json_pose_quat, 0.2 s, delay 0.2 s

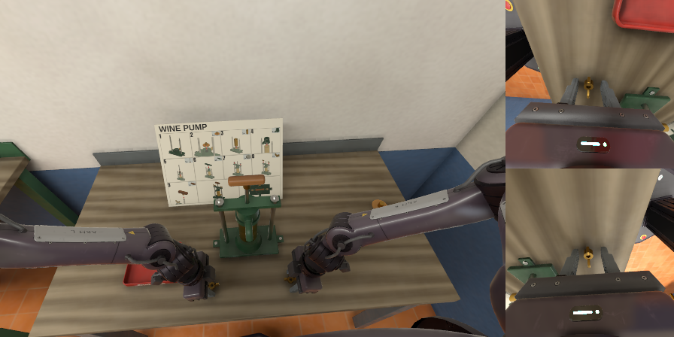R 316 -169 14, 2 26 -97, -99 11 0, 42. L 347 69 14, -2 -26 -97, 99 -11 0, 42. Base. Head -10 50. Camera 129 -15 782, 63 -12 -77, -18 -98 0
{"right": {"position": [0.316, -0.169, 0.014], "rotation": [0.096, -0.662, 0.738, 0.089], "gripper": 0.042}, "left": {"position": [0.347, 0.069, 0.014], "rotation": [0.088, 0.738, 0.662, -0.096], "gripper": 0.042}, "base": [0.000, 0.000, 0.000], "head": [-0.183, 0.872]}

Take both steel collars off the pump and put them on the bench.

{"right": {"position": [0.320, -0.169, 0.052], "rotation": [0.097, -0.662, 0.738, 0.089]}, "left": {"position": [0.346, 0.069, 0.052], "rotation": [0.086, 0.738, 0.662, -0.097]}}
